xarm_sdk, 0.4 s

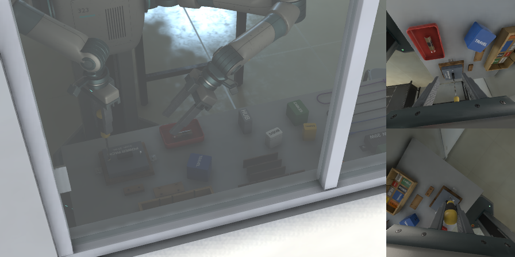R 562 -82 184, 0 0 -100, -89 -46 0, 29. L 554 118 136, 0 -67 -75, 100 0 0, 70. Base. Camera 1875 -185 1446, -68 19 -70, 28 96 -1
right.set_servo_cartesian([561.7, -82.3, 183.9, 179.8, -0.1, -62.5])
right.set_gripper_position(192)
left.set_servo_cartesian([553.8, 118.0, 136.1, -179.8, 41.7, 90.3])
left.set_gripper_position(468)
base.move(0.0, 0.0, 0.0)

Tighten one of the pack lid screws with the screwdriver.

right.set_servo_cartesian([561.0, -83.1, 190.8, 179.6, -0.3, -48.9])
right.set_gripper_position(0)
left.set_servo_cartesian([554.0, 118.1, 136.1, -179.9, 41.7, 90.2])
